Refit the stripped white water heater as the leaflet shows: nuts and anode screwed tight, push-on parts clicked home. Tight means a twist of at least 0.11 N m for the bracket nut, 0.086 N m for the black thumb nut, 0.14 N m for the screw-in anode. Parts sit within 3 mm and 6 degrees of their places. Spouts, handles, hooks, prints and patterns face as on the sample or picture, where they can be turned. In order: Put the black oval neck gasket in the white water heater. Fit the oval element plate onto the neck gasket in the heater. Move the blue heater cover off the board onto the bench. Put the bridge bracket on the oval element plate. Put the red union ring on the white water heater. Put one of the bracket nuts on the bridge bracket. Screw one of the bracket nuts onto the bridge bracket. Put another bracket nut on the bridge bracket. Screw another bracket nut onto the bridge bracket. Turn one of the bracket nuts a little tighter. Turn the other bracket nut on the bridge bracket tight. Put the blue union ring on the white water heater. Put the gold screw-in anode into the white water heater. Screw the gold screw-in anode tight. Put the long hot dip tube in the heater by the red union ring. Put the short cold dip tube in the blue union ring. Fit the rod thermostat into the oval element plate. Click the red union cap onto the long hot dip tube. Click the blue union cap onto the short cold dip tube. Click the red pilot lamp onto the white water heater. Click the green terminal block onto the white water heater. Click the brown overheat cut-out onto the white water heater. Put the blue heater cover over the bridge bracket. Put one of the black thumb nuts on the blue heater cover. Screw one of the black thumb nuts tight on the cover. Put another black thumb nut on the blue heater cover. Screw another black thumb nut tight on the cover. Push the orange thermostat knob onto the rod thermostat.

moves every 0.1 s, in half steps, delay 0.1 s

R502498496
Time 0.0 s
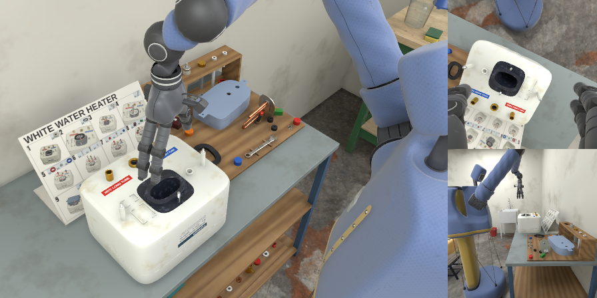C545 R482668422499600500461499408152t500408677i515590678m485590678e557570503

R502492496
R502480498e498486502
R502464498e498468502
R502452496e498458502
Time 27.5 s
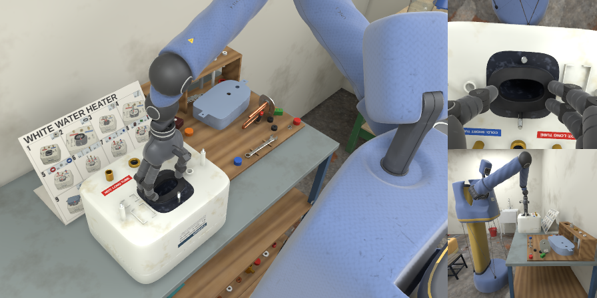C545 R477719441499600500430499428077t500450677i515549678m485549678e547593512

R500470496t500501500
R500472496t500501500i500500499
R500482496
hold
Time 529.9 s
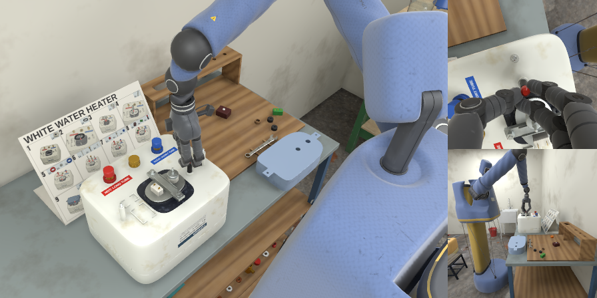C545 R490713457505600499544497410000t500489675i515516678m485500674e565583517

Rt500498500i500503500m500504500
Rt500497499i500504499m500505500
Rt500492500i500507499m500514502
Rt500490501i500504500m500514503
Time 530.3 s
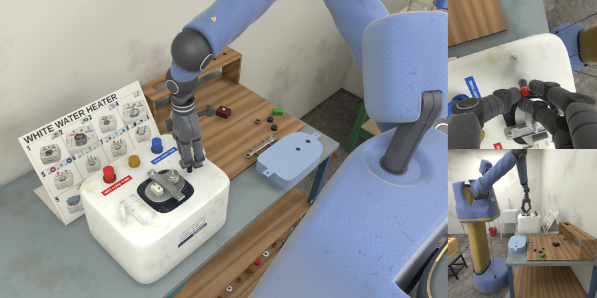C545 R490713457505600499544497410004t500486675i515520678m485505674e565583517

Rt500493501i500500501m500512503
Rt500498501i500498500m500507502
R498494498i500498500
R500478498m500503501
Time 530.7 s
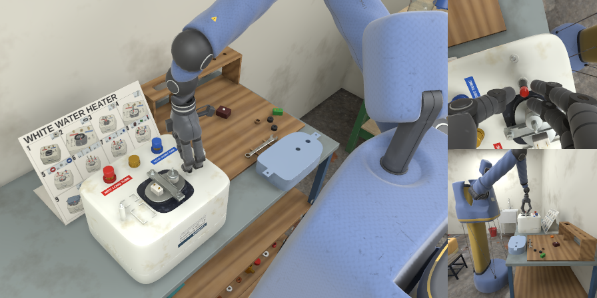C545 R490713457505600499543497410020t500478676i515521678m485518677e565583517

R502462500
R513454515500502500500
R526454536500504500500t500495500i500504500m500505500e561478510
R542460559500506500500t500494500i500505500m500506500e583482519
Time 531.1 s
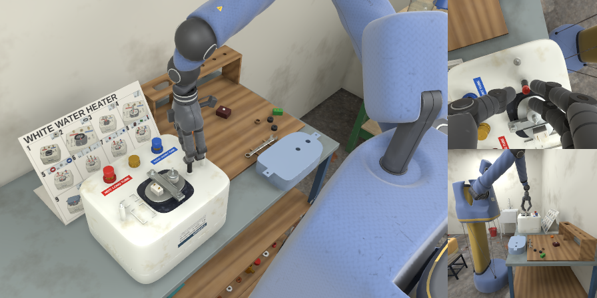C545 R492706459504600499543497410020t500478676i515521678m485520678e570580517

R553470577500506500500e596494526
R560478584502508500500e600504528
R560484584502508500500e598508526
R558488584502508500500e596512524
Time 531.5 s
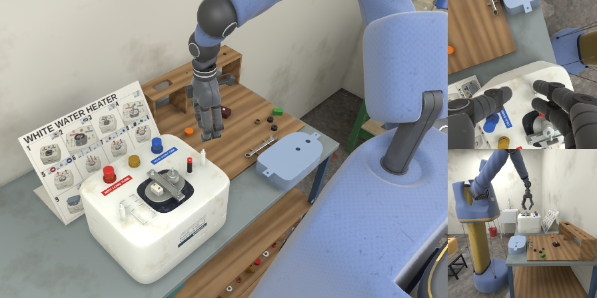C545 R504700477503600499538498407031t500473677i515526678m485526678e590577522

R558492584502508500500e594516522
R560500586502508500500e589520518
R560506586502506500500e585524517
R558514584502506500500e579532517
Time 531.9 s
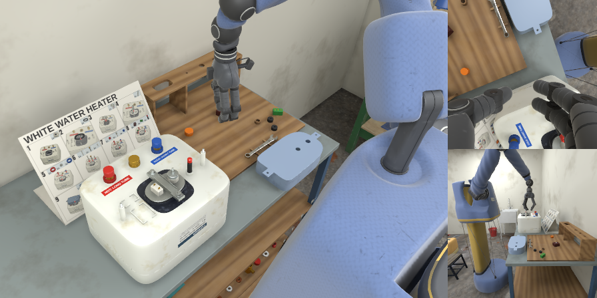C545 R518700498503600498532498405031t500473677i515526678m485526678e616582527

R558524584502508500500e573536517
R555532583502508500500e569540518
R555538579502508500500e565544516
R553542577504510500500e561546514
